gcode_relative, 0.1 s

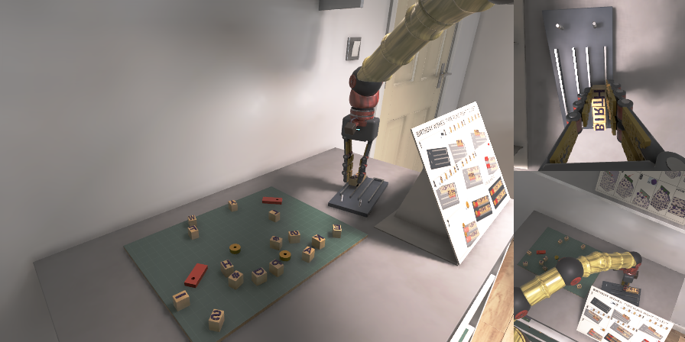R 625 -494 55, -1 0 -100, 100 10 -1, 23. Base. Camera 307 345 445, 59 -70 -40, -77 -64 -1

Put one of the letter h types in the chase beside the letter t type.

G91 G1 X-0.7 Y-0.7 Z-1.3 A0.0 B0.0 C0.0 S19.7
